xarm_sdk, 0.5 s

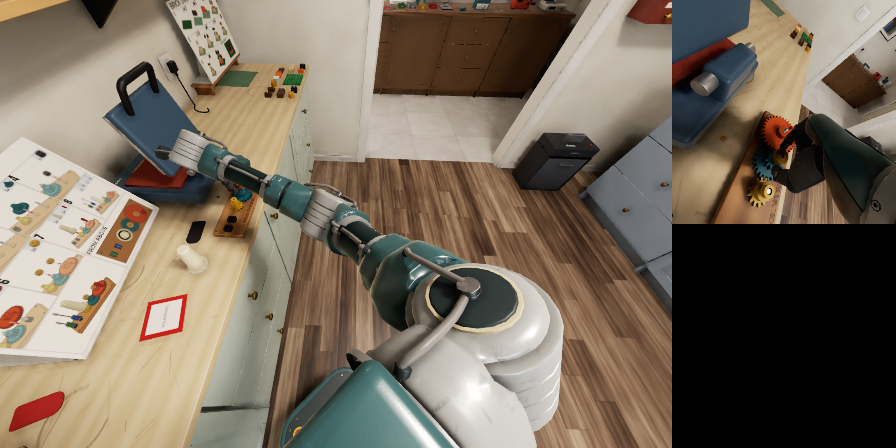R 706 -178 67, -1 0 -100, 63 -77 -1, 14, tips 15 27 123, 16 67 125, 6 45 63, -10 42 56, -22 41 51. Base. Camera 110 -52 573, 45 -40 -80, -66 -75 0
arm.set_servo_cartesian([705.7, -177.6, 67.0, -179.6, 0.4, 39.3])
arm.set_gripper_position(125)
arm.move_thumb(14.8, 26.6, 123.5)
arm.move_index(15.9, 66.7, 124.7)
arm.move_middle(6.5, 44.8, 62.8)
arm.move_ring(-10.2, 41.9, 56.3)
arm.move_little(-21.9, 41.4, 51.0)
base.move(0.0, 0.0, 0.0)

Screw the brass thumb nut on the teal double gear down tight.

arm.set_servo_cartesian([705.4, -177.5, 67.0, -179.4, -0.1, 96.4])
arm.set_gripper_position(146)
arm.move_thumb(14.8, 24.6, 124.5)
arm.move_index(15.5, 68.9, 125.1)
arm.move_middle(6.5, 42.6, 70.7)
arm.move_ring(-10.2, 41.5, 62.5)
arm.move_little(-22.1, 40.4, 55.6)
base.move(0.0, -0.1, 0.0)
